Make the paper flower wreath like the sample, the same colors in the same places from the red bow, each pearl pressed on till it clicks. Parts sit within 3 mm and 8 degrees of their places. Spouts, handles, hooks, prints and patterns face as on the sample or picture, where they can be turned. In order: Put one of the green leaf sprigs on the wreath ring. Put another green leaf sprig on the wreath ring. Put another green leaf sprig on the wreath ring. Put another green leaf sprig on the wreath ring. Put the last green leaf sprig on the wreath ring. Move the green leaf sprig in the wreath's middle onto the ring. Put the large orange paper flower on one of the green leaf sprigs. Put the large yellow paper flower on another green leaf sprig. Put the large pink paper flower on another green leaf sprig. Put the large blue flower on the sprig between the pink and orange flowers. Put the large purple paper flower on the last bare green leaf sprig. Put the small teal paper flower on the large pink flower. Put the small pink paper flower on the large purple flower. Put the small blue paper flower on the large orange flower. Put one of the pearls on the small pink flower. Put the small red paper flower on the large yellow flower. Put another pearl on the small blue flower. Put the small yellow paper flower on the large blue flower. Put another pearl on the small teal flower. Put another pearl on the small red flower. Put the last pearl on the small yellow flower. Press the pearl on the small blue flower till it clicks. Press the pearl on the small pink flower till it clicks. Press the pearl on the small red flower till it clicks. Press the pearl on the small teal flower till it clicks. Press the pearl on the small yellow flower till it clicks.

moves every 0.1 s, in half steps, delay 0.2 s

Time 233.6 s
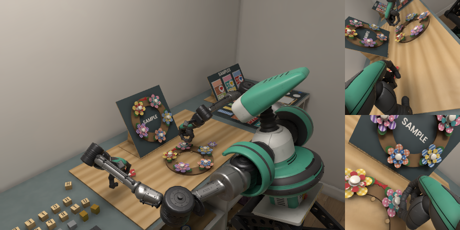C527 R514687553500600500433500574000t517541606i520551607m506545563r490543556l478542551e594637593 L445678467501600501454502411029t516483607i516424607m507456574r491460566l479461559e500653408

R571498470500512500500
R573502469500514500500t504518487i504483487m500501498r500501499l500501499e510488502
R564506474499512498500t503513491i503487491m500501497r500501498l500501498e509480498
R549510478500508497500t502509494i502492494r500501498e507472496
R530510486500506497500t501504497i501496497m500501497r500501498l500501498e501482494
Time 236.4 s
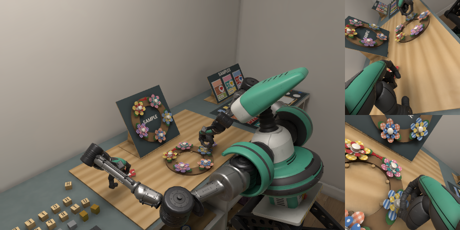C527 R536688544500600500445500583000t516541606i519550607m507545563r489543556l478541551e597632594 L445678468501600501454502411029t516483607i516424607m507456574r491460566l479461559e499653408

R502456537500492500500t499469516i496533515m500500508r500499506l501497506
R501464558500490500500t499467513i497538513m500501507l501498507
R503476580500488500500t498473507i497526505m500500506
R505486594500488500500t499486502m500499504r500500502
R505494601500486500500r500500502
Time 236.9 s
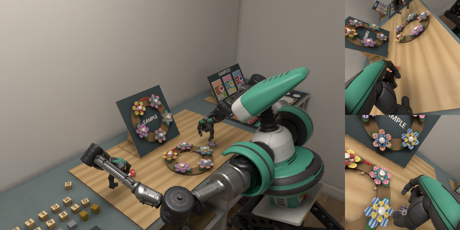C527 R537678556500600500438500578040t516511623i516587624m507545571r490542562l479539558e611631600 L445678467501600501454502411029t516483607i516424607m507456574r491460566l479461559e500653408

R504500603500486500500t499497500l500500501e582524521
R503500598501488502500t498499500r500500502
R503500593501488502500t499500500r500499501
R503500580500488500500t501500500
R503500564500492500500t501500500r500499501
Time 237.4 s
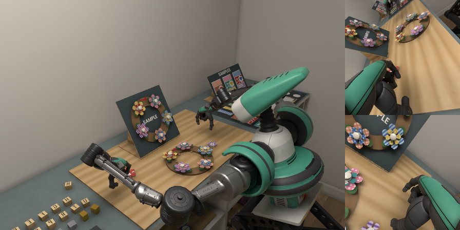C527 R538678581500600500430501571047t514504623i515589624m507544574r490541565l478539560e629637605 L445678467501600501454502411029t516483607i516424607m507456574r491460566l479461559e500653408

R503500542503494500500
R502500524
R502500512
hold
R500500500
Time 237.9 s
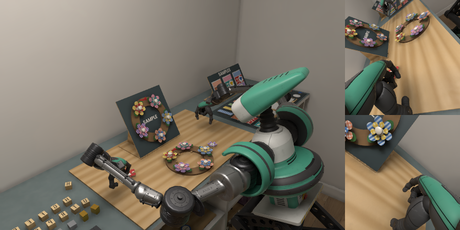C527 R538678594501600500425500566047t515504623i515589624m507544574r490540566l478539560e638641605 L445678467501600501454502411029t516483607i516424607m507456574r491460566l479461559e500653408

hold
hold
hold
hold
hold
